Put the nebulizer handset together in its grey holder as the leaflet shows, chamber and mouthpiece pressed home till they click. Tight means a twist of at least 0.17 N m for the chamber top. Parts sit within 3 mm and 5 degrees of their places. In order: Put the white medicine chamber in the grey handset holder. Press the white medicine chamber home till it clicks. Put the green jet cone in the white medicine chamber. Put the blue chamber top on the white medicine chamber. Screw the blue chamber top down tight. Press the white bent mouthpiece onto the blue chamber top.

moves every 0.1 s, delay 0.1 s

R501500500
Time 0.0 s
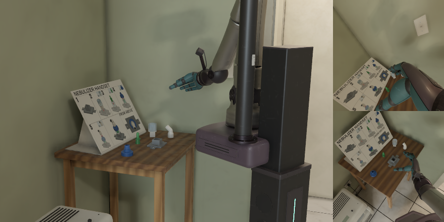C512 R508568704413542526527497596096t515488623i521606624m504606625r487607622l472604602e570477621

Rm500498500
Ri498500500m500481499r500489501l500498501
Ri496500500m500456485r500458494l502476507
Ri495500500m502444462r502436467l506446496
Rm502458456r503448447l507438468
Ri498500500m502482468r502476456l504462454
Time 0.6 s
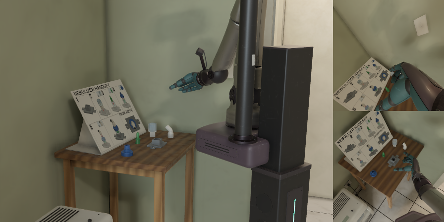C512 R508568704413542526527497596076t515488623i517605624m505553600r488551604l476564606e570477621

Rl502488462
Rm500499494l500500484
Rt500501500i500499500m500500496r500501495l501500494
R500502503500501500500t500511501i500489501
R498506508500502500500t500514501i500488501m500500498
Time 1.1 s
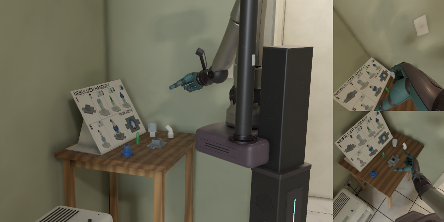C512 R508568704413542526527497596067t515491624i516602625m506544575r490540567l479539560e569477622

R494514519499505500500t500515501i500485501
R491524531499508499500t500513500i500487500
R487533542499511498500t500505500i500494500
R485540548499512498500t500516499i500484499m500500498r500500498l500501499
R484543552498514498500t500506500i500494500m501500500r500500499l500501500
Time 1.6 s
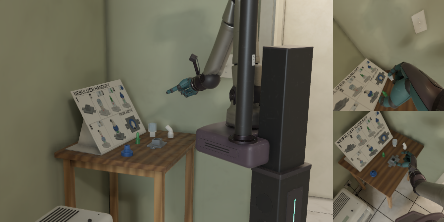C512 R504578718417544535538498592039t515509624i516583625m506544574r490540566l479539559e562480648

R485544553498514498500t501517499i501484499m500500498r500500498l500500498
R485544553498515498500t500496500i500506500m500500501r500500501l500500501
R485544553498515498500i499507500
R484543553498515498500
R484543553498514499500
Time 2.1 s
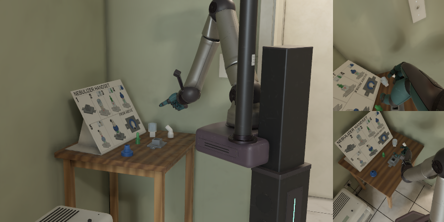C512 R497596740427547549555499583034t515513624i515581625m506544574r490540566l478539559e550492671

R484543553498514499500
R484543553498514499500
R485542550498514499500
R487540544498513499500
R490534532499510499500
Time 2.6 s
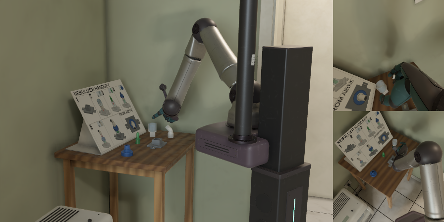C512 R490618765440551562572500569037t515511624i515582625m506544574r490540566l478539559e534516690

R495525520499507499500
R497515510500504500500
hold
R500501501500501500500
hold
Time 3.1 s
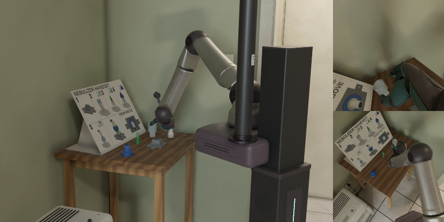C512 R488625770445551566577500564037t515511624i515582625m506544574r490540566l478539559e530524693

hold
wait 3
R502498499
hold
hold
hold
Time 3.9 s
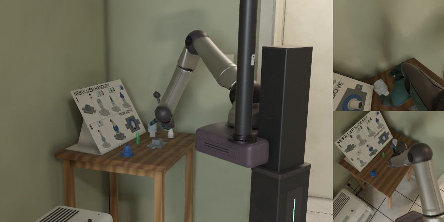C512 R488625770445552566577500564037t515511624i515582625m506544574r490540566l478539559e530523693

R501500500
R499502503
R497504506
R493508511
R490511515
R489513516500500501500
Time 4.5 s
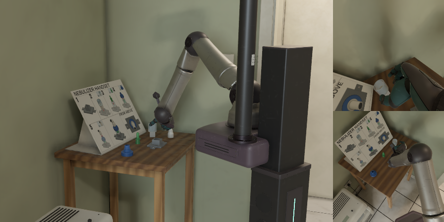C512 R487626772445552566577500564037t515511624i515582625m506544574r490540566l478539559e529525694

R490512515t500506500i500495500
R492509511
R495505507t500506500i500495500
R497502503t500504500i500495500
Rt500503500
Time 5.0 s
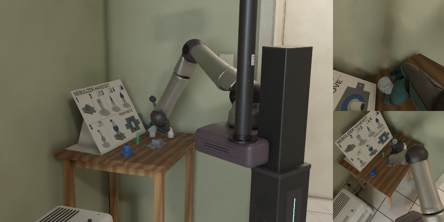C512 R483631778445551566577501564028t515517624i515577625m506544574r490540566l478539559e527533696

Rt500503500i500496500
Rt500503500i500496500
Rt500504500i500496500
hold
Rt501513497i502487497m500500498r500500497l501500498
Rt501522494i503478494m500500497
Rt501524493i503475493m500500497r500500497l501500497
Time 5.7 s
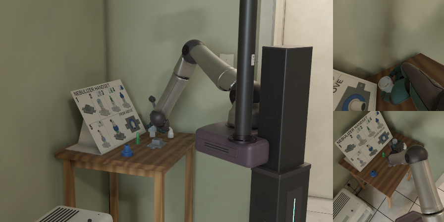C512 R482631778445551566577501564022t516521624i515572625m506544573r490541565l479539558e527533696

Rt502525493m500500497r500500497
R502495498500497500500i503475493m500500497r500500497l501500498
R503490496500492500500m500500497r500500497l500500498
R505482489500484500500m500500497r500500497l500500498
R508477482501477500500
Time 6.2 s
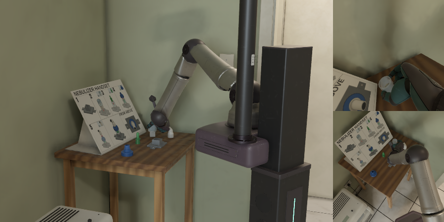C512 R482630778443551564575501566021t515522624i515572625m506544569r490540561l479540555e528531696

R510477472500471500500m500500497r500501497l500501498
R511480465500467500500
R511484460500465500500m500500497r500501498l500501498
R511487458500465500500
R511490458500465500500m500501498r500501499l500501499
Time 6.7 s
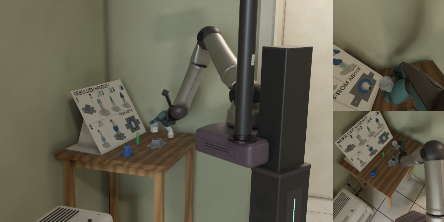C512 R486621764421552532537500593021t515522624i515572625m506544564r490541557l478541552e549517697

R510493458499465501500
R509498461500466501500
R508503466500468501500r499501499
R506506476500475500500
R505507485500483500500
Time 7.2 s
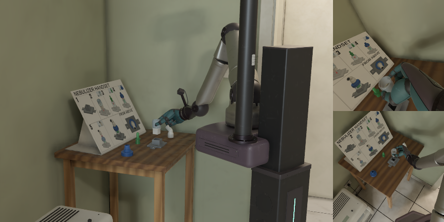C512 R489619747414551494493500600021t515522624i515572625m506545563r490542557l478542551e568517699

R502504492500491500500
R501502496
hold
hold
R500499499500499501500
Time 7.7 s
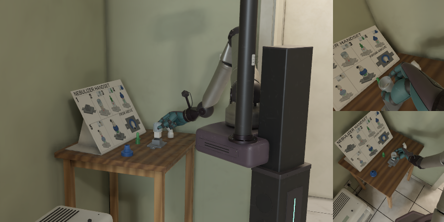C512 R490621742417552481478501598021t515522624i515572625m506545563r490543556l478542551e573520701

R500501498499498501500
R499502497499497502500
R499504497
R499505498
R500506498
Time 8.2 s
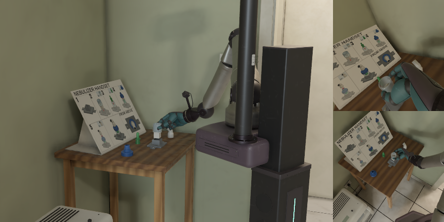C512 R490622742416550478475501597021t515522624i515572625m506545563r490543556l478542551e574521702

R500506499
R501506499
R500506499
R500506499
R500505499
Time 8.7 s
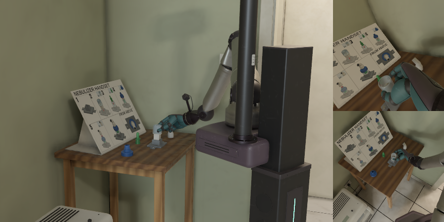C512 R490625742416550478475501597021t515522624i515572625m506545563r490543556l478542551e574524703

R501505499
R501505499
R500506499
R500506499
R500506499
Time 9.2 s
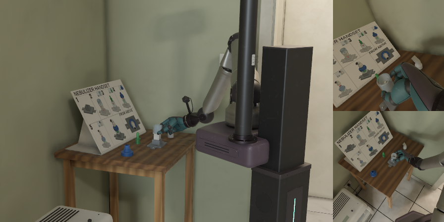C512 R490628742416550478475501597021t515522624i515572625m506545563r490543556l478542551e573526704

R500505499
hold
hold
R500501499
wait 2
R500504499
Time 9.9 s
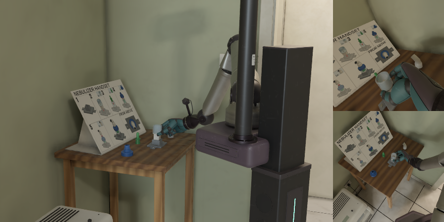C512 R490629742416550478475501597021t517522624i515572625m506545563r490543556l478542551e573528705

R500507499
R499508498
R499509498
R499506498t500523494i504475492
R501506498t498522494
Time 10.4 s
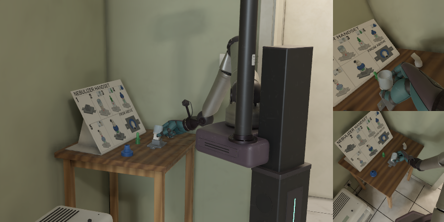C512 R489632742416550478475501597017t518525623i515570625m506545563r490543556l478542551e573529706

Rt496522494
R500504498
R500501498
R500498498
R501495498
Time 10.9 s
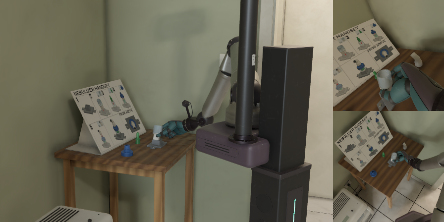C512 R489632742416550478475501597017t519525624i517570625m506545563r490543556l478542551e573530706

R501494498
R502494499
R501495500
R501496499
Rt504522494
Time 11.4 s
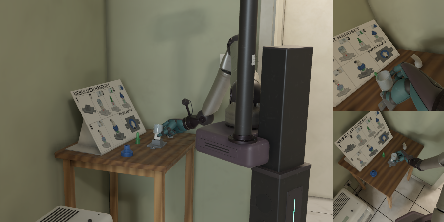C512 R490630742416550478475501597017t513525623i517570625m506545563r490543556l478542551e573528705

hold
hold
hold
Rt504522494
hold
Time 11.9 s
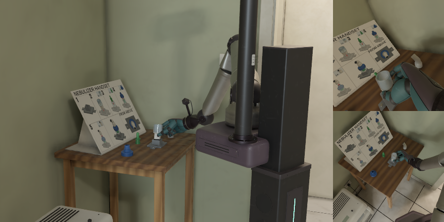C512 R490630741416550478475501597017t514525624i518570625m506545563r490543556l478542551e573528705

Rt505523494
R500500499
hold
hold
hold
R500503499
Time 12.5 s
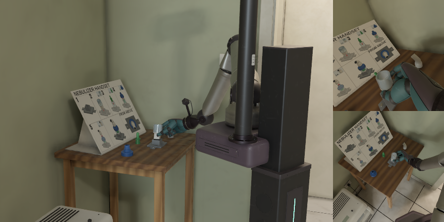C512 R489630741416550478475501597017t516525624i518570625m506545563r490543556l478542551e573528705

R499508499
R499511499
R499511499
R500509498t501523493i501476492
R500507498
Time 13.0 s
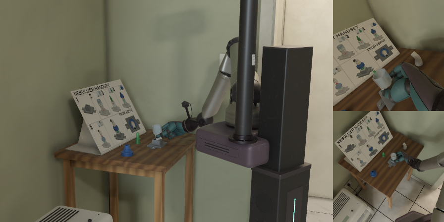C512 R489633742416550478475501597009t519530623i517563624m506545563r490543556l478542551e572531707

R500506498
hold
R500500497t496518494i504479493
R501496497
R501492498t494518494i504478492
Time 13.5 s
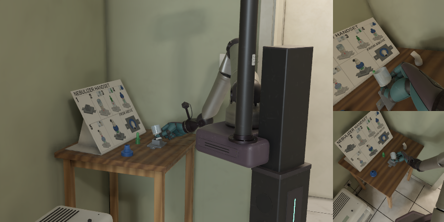C512 R489633742416550478475501597009t521530623i516565625m506545563r490543556l478542551e572531707

R501490498
R501491499
R501493499t501520493
R501496500
hold
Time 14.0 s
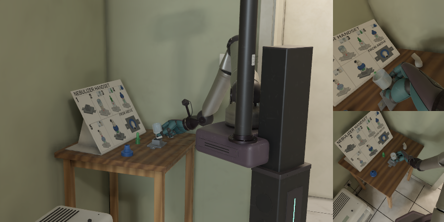C512 R489631741416550478475501597010t515529623i517564625m506545563r490543556l478542551e573528705

hold
R500497499
R500494499
R500490499
R501486499
R501484499t503520493
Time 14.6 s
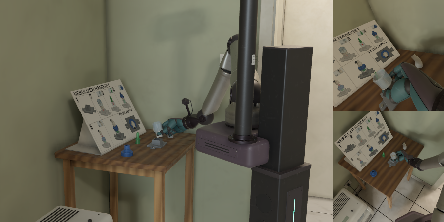C512 R489628741416550478475501597010t515529623i517564625m506545563r490543556l478542551e573526704

R501483499
R500486499
R500490499
hold
hold
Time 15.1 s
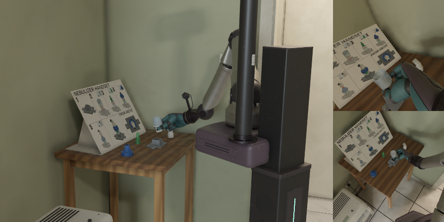C512 R489623741416550478475501597010t516529623i517564625m506545563r490543556l478542551e574522702

hold
R500500499500502500500
R500501499500504501500
R500504498500509503500t503521493
R499507498499513504500
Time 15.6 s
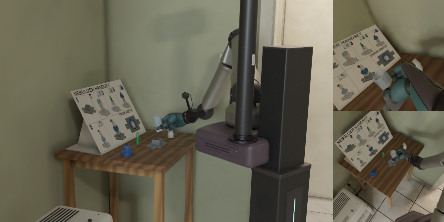C512 R489623741415549480478501598010t516529623i517564625m506545563r490543556l478542551e573522702

R499509498500518505500
R498510497500520505500
R499512497501522505500
R498512497501522506500
R498511497501521505500
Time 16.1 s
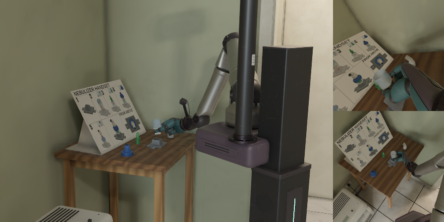C512 R488628742410542507508500600010t516529624i517564625m506545563r490543556l478542551e566528705

R499509498501519505500
R499507498501515503500
R500505498501510503500
Rt504521493
R501501499500502501500
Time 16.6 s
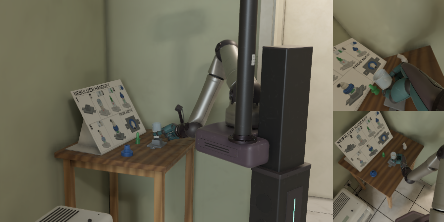C512 R488630742411537526528500596010t516529624i517564625m506545563r490543556l478542551e561533707

hold
hold
hold
hold
R500501499502501500500
R500503499503501501500
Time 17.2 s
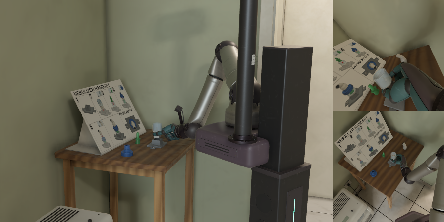C512 R488631742411537527529500596010t518529624i517564625m506545563r490543556l478542551e561534708

R500505499503501501500
R500505499
R500504499
R501504499
R501503499
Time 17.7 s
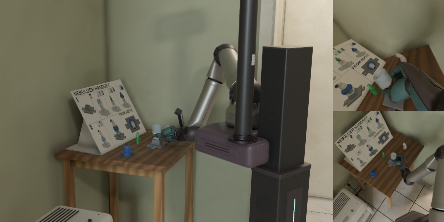C512 R488633742411535529530498595010t518529624i517564625m506545563r490543556l478542551e560538709

R501503499
hold
hold
Rt501521493
hold
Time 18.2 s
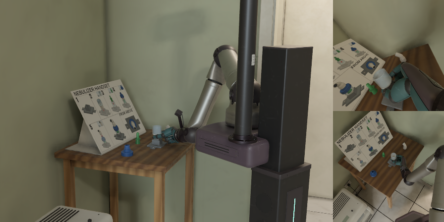C512 R488634742411535529530498595010t518529624i517564625m506545563r490543556l478542551e560539709

hold
Rt501511497i501489496
Rt501500500i500499500
Rt501498500i500502500
Rt500496500i500504500
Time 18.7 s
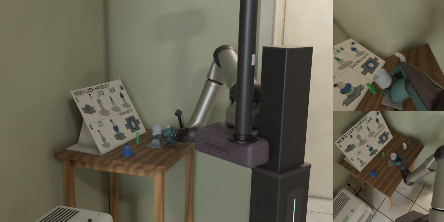C512 R488634742411535529530498595012t517528624i516566625m506545563r490543556l478542551e560539709

Rt500488500i500511500m500499503r500499502l500499501
Rt499483500i500517500m500499506r501497503l500498504
Rt498487500i499513500r500498506l500499503
Ri499506500m500500506r500499504l501499505
Rm500500506r500500503l501499504
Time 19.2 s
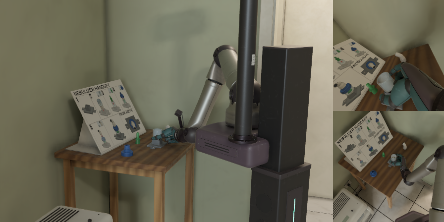C512 R488634742411535529530498595036t516512624i516582625m506544568r490540561l478540555e560539709

Rr500500502l501499504
Rm500500503r500500502
Rr500500502
Rr500500502l500500501
Rr500500502
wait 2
